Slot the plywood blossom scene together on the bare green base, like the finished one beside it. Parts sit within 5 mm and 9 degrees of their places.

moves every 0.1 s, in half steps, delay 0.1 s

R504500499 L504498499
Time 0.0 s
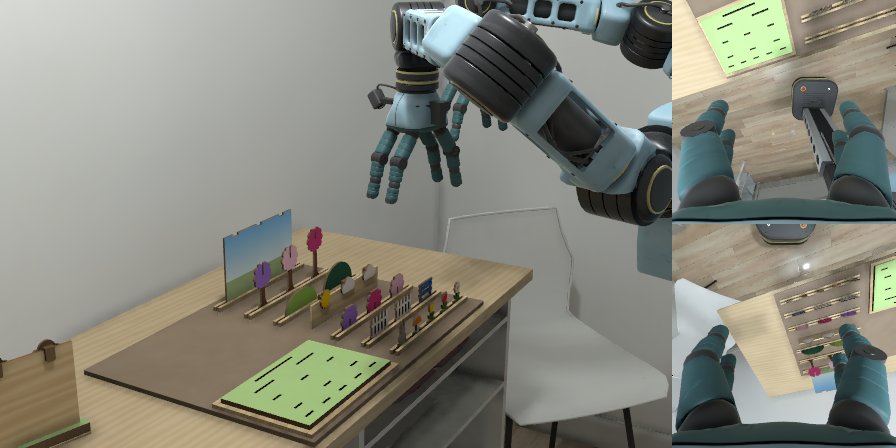C517 R560582659500600500425501433111t519434631i519566631m481566631r481434631e635540651 L528585573500600500575500566112t519566631i519434631m481434631r481566631e544533498

B501501503
B503503512
B506506525
B508508538
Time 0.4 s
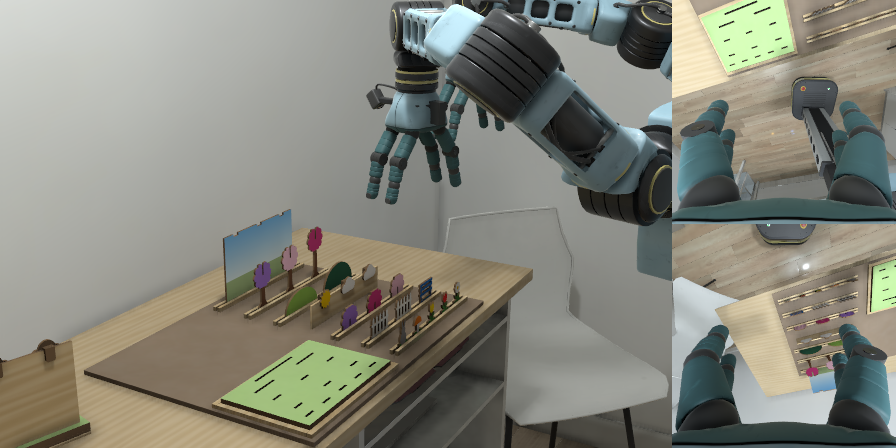C517 R557582658500600500427500432111t519434631i519566631m481566631r481434631e633540651 L527584571500600500573500568112t519566631i519434631m481434631r481566631e544533497

B511511549
B513514559
B515517567
L502500498 B516518574
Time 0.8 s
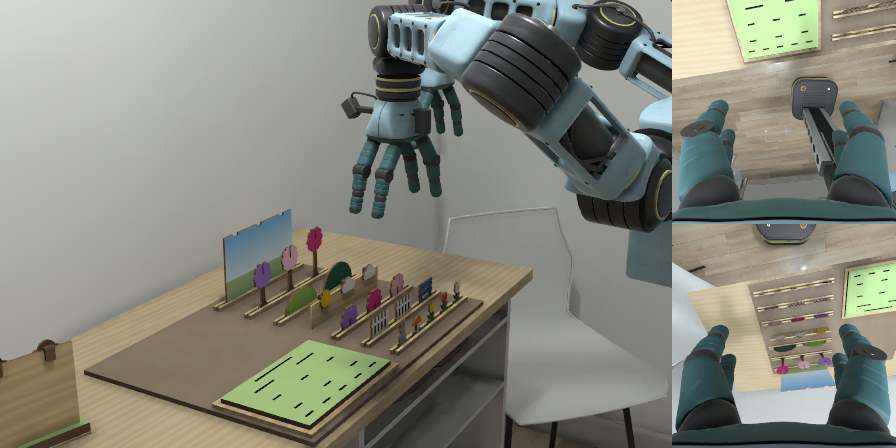C517 R536582644501600500438500422111t519434631i519566631m481566631r481434631e615541648 L519585554500600500563500578112t519566631i519434631m481434631r481566631e547533485

B517519579
B518520582
B518520582
B518519581
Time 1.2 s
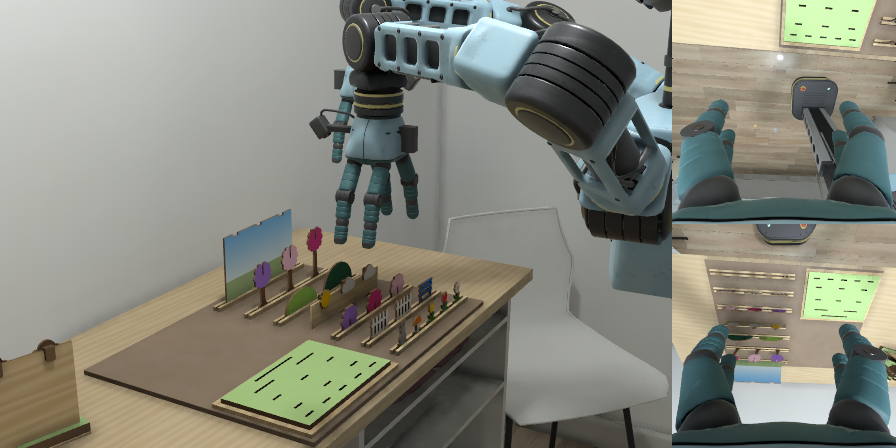C517 R509582616501600500457501410111t519434631i519566631m481566631r481434631e585540639 L512585525500600500543500590112t519566631i519434631m481434631r481566631e555533464

R504498501 B517518577
B516517572
B514516564
B512514556
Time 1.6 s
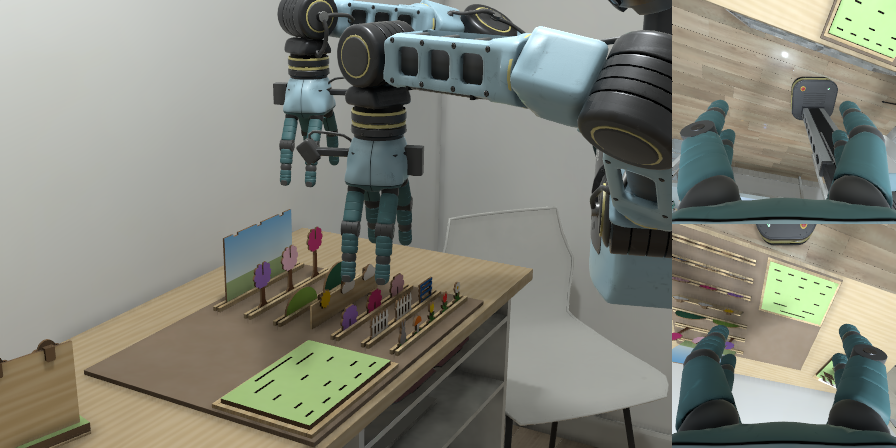C517 R487582582501600501479501402111t519434631i519566631m481566631r481434631e553540620 L512585494500600500521500598112t519566631i519434631m481434631r481566631e570533443

B510511545
B507507533
B505504520
B502502509
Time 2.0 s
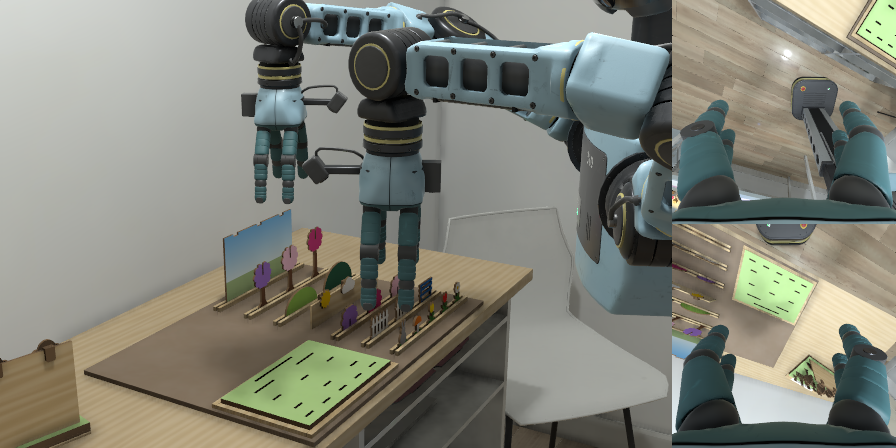C517 R481582566500600501489501401111t519434631i519566631m481566631r481434631e543540611 L515585481500600500511500599112t519566631i519434631m481434631r481566631e576533437

hold
hold
hold
hold
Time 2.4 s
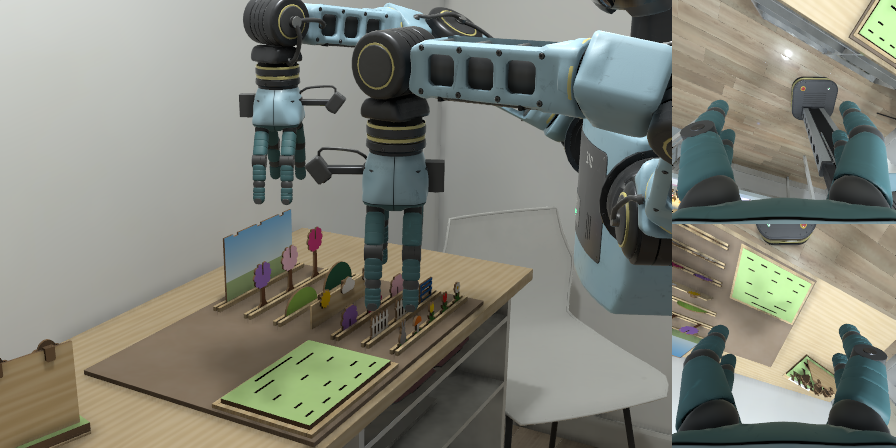C517 R481582565500600500490500401111t519434631i519566631m481566631r481434631e542540609 L515585481500600500511500599112t519566631i519434631m481434631r481566631e577533436

hold
hold
hold
hold
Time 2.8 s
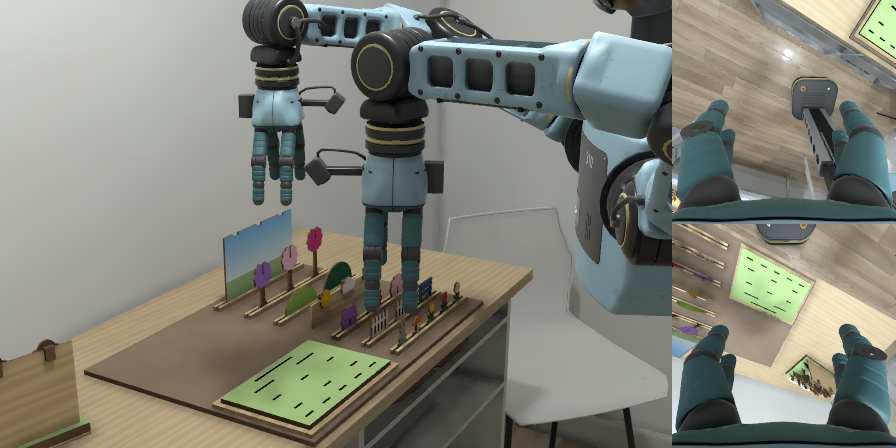C517 R480582565500600501490501401111t519434631i519566631m481566631r481434631e542540609 L515585480500600500510500599112t519566631i519434631m481434631r481566631e577533436

R500500512502496502500
R496502523503492504500
R487506547508484509500
R479510568510478513500
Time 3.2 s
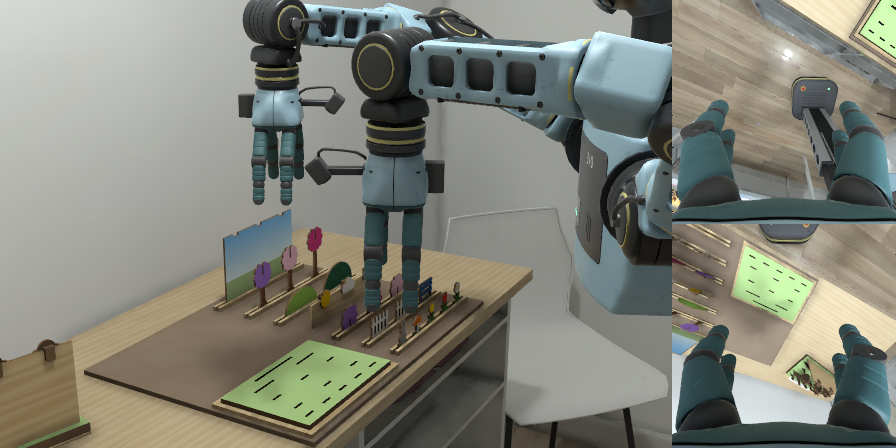C517 R480582567499600502492502400111t519434631i519566631m481566631r481434631e542540610 L515585480500600500510500599112t519566631i519434631m481434631r481566631e577533436

R471512588515472518500
R467514600517468520500
R464516605519464519500
R462516607520464521500
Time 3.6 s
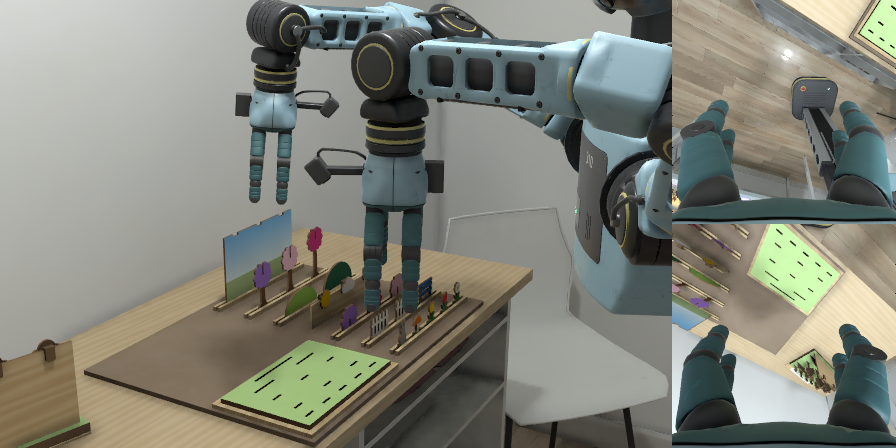C517 R475584580490599508507509401111t519434631i519566631m481566631r481434631e543540618 L515585480500600500510500599112t519566631i519434631m481434631r481566631e577533436

R463516609520462521500
R463516609520462521500
R465516611520462521500
R465516611520464521500
